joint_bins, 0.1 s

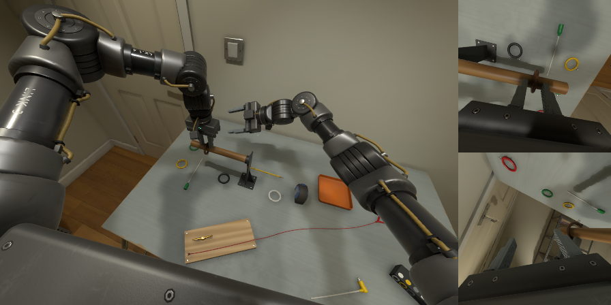R joints 67 2 -52 50 -58 9 -1, 660 125 211, 9 90 -42, -81 -18 -56, 77. L joints 108 24 -118 100 -66 10 155, 549 202 176, 5 -1 -100, 16 99 0, 29. Torso joints 758. Camera 126 17 651, 63 14 -76, 22 -98 0

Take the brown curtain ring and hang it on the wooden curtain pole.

128 128 128 129 128 128 128 178 130 128 129 129 126 130 129 66 128
